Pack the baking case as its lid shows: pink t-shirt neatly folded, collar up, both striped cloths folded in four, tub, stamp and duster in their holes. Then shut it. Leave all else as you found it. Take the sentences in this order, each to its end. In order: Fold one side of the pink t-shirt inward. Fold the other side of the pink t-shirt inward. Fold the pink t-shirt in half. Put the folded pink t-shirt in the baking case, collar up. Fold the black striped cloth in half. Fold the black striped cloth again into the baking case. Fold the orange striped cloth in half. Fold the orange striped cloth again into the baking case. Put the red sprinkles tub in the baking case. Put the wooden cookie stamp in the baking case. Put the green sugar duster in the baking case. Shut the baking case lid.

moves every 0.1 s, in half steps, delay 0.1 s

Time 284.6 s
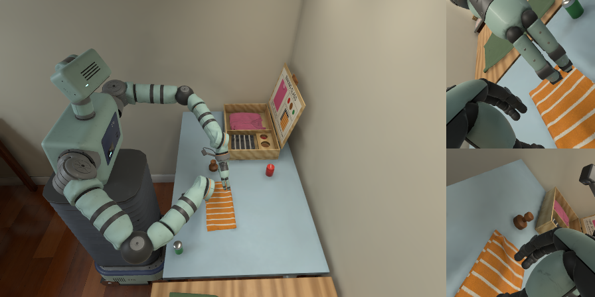C544 R489728417509600501505499600045t512510604i518568605m503568605e440682336 L508728430513599502483501598044t512489605i518432605m503432606e458664509

R502494527498486493500 L506496479502512494500
R501498516498492496500 L503496487t500501500
hold
hold
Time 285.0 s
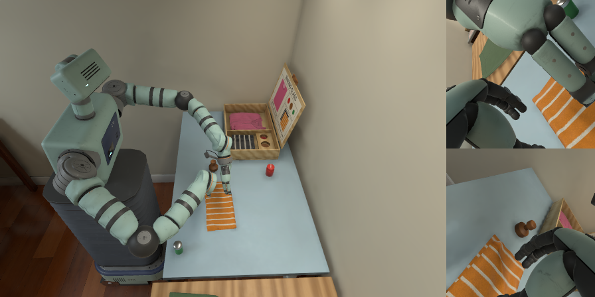C544 R490727422514599501494500600047t512509604i518569605m503569605e443683341 L510727425516599502491500600047t513490605i518431605m503431606e458666503

hold
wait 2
L496496505
hold
hold
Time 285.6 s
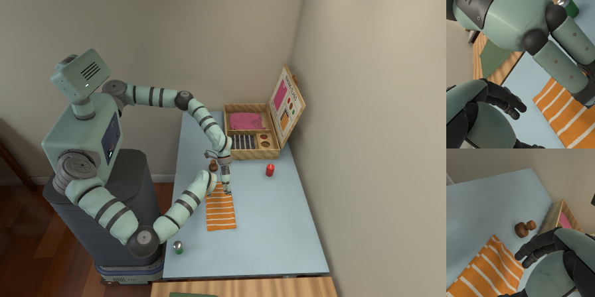C544 R490727422514599501494500600047t512509604i518569605m503569605e443683341 L509727425517599502491500600047t513491605i518431605m503431606e458666503

hold
R497502500 L497502500500502500500e500518497
R499516502e504516501 L497518500e499554502
R499534502e508534499 L497536500e501584506
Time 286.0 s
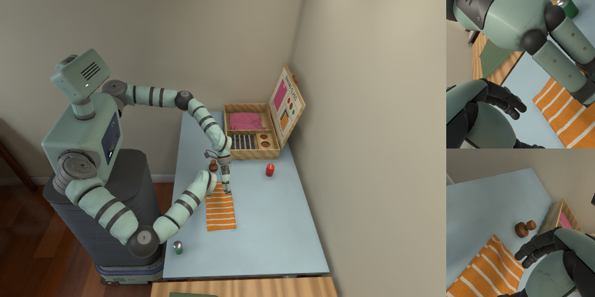C544 R490728422514599501494500600047t512509604i518569605m503569605e443684341 L509728425517599502491500600047t513491605i518431605m503431606e458667504

R499548502499500502500e510548497 L499548502e502594507
R499550502e510552497 L500550503e505590506
R499538502e511546496 L499540502500500500500e508574506
R497532500e512542494 L496532502e510566507
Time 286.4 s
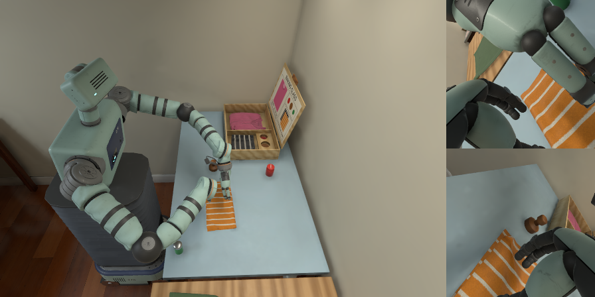C544 R490739422513599500494500600047t512509604i518569605m503569605e445693340 L509739425516599502492500600047t513491605i518431605m503431606e459686505

R497528500501500498500e513540493 L496526502e510564507
R496516502e514532491 L496514502e511554509
R498500503 L497498500e506530502
L499492502500500497500
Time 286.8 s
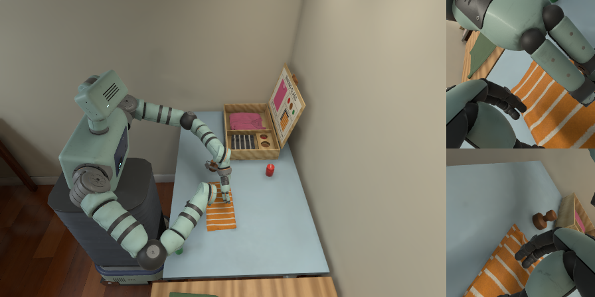C544 R489745422514599501494500600047t512509604i518569605m503569605e447701338 L509745425516599502492500600047t513491605i518431605m503431606e461700508

hold
hold
R497500500
R500502500 L500502500
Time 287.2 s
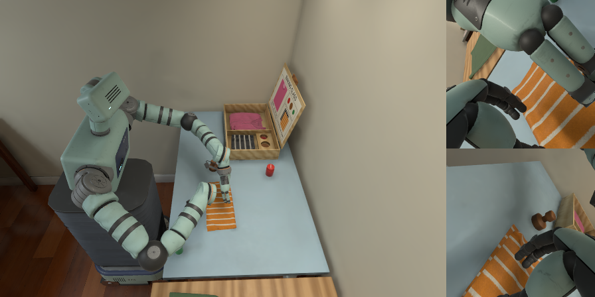C544 R489744422514599501494500600047t512509604i518569605m503569605e448701337 L509745425517598502492500600047t513491605i518431605m503431606e461701508

R500508500 L498508499
R499514502498500499500 L497512498
R499518502 L497516498
R499522502 L497520500500498500500
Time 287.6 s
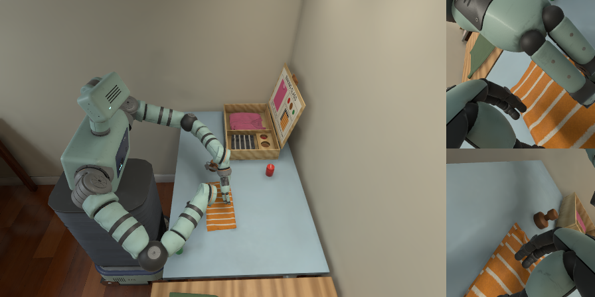C544 R490747422514599501494500600047t512509604i518569605m503569605e448702338 L509747425517599502492500600047t513491605i518431605m503431606e461702508

R499524502 L498522499
R500522500 L497522498
R499518502500502500500 L497518498
R499512502 L498512499
